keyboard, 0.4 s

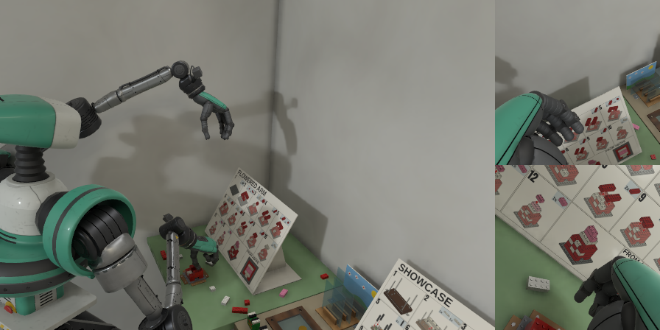R -114 830 1114, 6 100 7, 86 -9 50, 26, tips 15 18 124, 14 75 126, 6 44 74, -10 40 66, -21 39 59. L -81 378 1145, 5 94 -35, -91 -10 -40, 45, tips 15 -17 124, 21 -77 125, 4 -77 125, -13 -77 122, -28 -80 109. Base. Camera 878, 1 38 92, 100 -3 0

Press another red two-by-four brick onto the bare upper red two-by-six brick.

R> a3 f1 s8 x2 thumb 0 -1 1
